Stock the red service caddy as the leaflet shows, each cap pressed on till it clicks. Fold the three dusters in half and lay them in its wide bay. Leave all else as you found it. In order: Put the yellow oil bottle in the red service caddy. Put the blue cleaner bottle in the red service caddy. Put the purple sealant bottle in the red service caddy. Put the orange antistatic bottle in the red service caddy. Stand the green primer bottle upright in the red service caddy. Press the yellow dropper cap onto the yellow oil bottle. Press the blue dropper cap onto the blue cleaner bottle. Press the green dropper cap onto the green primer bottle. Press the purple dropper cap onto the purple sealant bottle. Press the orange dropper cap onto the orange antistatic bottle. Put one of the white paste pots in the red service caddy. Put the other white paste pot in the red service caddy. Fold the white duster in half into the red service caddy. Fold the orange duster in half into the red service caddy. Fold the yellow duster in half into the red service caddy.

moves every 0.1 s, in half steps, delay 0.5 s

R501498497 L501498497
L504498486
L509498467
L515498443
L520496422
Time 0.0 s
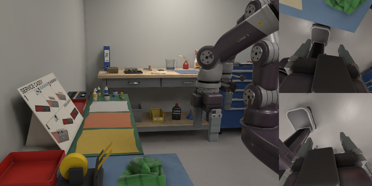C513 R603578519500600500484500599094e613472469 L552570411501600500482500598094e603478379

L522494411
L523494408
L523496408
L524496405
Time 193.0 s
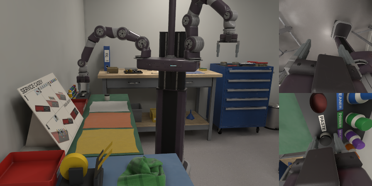C513 R392599679500600500401500489054e431483678 L632523591500600500406500535094e598428638

R502486499
hold
hold
R511486496
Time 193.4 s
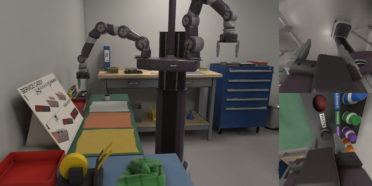C513 R392590679499600500401499489054e433475678 L632523591500600500406500535094e598428638

R523474492
R537466484
R549466478
R558476472
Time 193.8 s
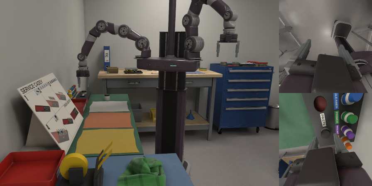C513 R392588679500600500401500489054e434474678 L632523591500600500406500535094e598428638

R564488470499500498500
R566496470
R567498469
R567498469
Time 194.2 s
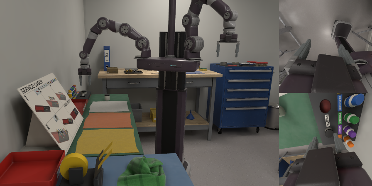C513 R399583676499600500401499489054e437466676 L632523591500600500406500535094e598428638

R567498469
R567500469
R568498471
R566498471
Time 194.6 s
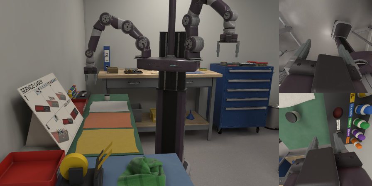C513 R412581670500600500401500489054e442461672 L632523591500600500406500535094e598428638

R566500470
R562504471
R557510475
R541528483
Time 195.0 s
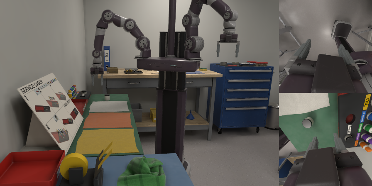C513 R426581664500600500401500489054e446457667 L632523591500600500406500535094e598428638

R520544491e470540477 Le500502500
R507542495e469540486
R502530499e478530493
R501514502e491516499
